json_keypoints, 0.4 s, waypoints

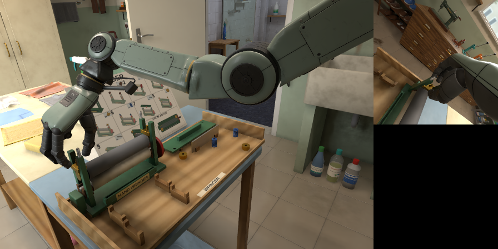R 719 -334 956, 12 -9 -99, 78 63 4, 33, tips 20 30 148, 30 83 150, 8 82 150, -13 48 79. Base. Camera 540 224 1282, -16 -88 -45, -98 20 -4
{"arm": {"points": [703.9, -323.0, 1074.2, 698.0, -351.1, 954.6, 739.5, -317.5, 956.6], "thumb": [19.9, 29.6, 148.4], "index": [30.5, 82.6, 150.2], "middle": [8.1, 81.7, 149.5], "ring": [-13.3, 48.1, 79.4]}, "base": [0.0, 0.0, 0.000]}

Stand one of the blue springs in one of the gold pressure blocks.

{"arm": {"points": [703.8, -322.7, 1073.1, 681.0, -364.4, 952.8, 756.1, -303.6, 956.4], "thumb": [19.6, -11.5, 148.0], "index": [21.3, 123.0, 149.1], "middle": [7.3, 53.2, 95.4], "ring": [-13.3, 48.2, 79.0]}}
